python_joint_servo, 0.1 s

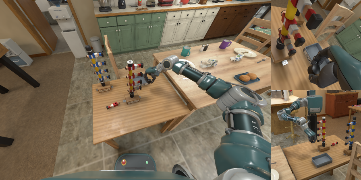R joints 71 44 -75 87 83 -55 -10, 616 -104 160, -2 1 -100, 65 76 -1, 24, tips 15 25 124, 24 63 125, 7 63 125, -10 42 60, -21 40 54. Torso joints 638. Base. Head 0 51. Camera 130 -3 653, 62 1 -78, 1 -100 0
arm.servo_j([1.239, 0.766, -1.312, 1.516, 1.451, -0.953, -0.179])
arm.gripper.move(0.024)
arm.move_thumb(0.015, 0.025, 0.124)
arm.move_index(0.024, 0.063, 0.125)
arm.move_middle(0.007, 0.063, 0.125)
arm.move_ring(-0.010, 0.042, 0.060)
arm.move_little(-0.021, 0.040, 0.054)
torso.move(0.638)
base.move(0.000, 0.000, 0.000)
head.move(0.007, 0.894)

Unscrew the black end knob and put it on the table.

arm.servo_j([1.157, 0.783, -1.355, 1.503, 1.382, -0.838, -0.158])
arm.gripper.move(0.008)
arm.move_thumb(0.016, 0.030, 0.123)
arm.move_index(0.024, 0.061, 0.124)
arm.move_middle(0.006, 0.061, 0.124)
arm.move_little(-0.021, 0.040, 0.055)
torso.move(0.639)
head.move(0.006, 0.894)
